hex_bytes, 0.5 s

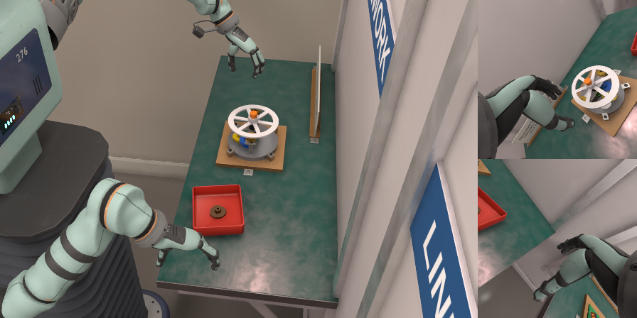R -90 765 513, 0 100 0, 100 0 3, 81, tips 13 -10 103, 18 89 104, 3 90 105. L 20 732 1082, 0 100 0, -93 0 38, 50, tips 13 -8 105, 20 -71 105, 5 -71 105. Base. Camera 928, 0 70 72, 100 -1 0

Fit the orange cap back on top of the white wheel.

done
